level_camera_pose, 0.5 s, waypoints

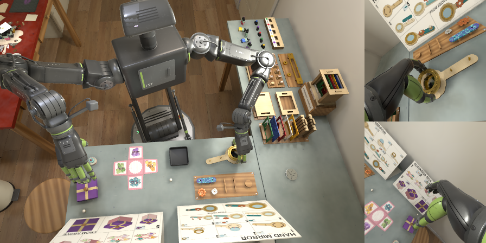R -292 719 204, 0 100 1, 33 1 -94, 96, tips 15 -12 123, 21 106 124, 4 106 125, -13 107 122, -28 104 102. L 282 1100 357, 0 100 1, -26 -1 97, 72, tips 15 -4 124, 24 -91 125, 6 -91 125, -10 -43 56, -22 -42 51. Base. Camera 1940, 1 90 43, 100 -1 0
R427680301500600501533501406096t500500500i500500500m500500500r500500500l500500500 L571775339500600501474499597072t500500500i500500500m500500500r500500500l500500500 B500500500

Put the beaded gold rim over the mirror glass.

L571776339500600500474500597057t500483500i500508501m500508500
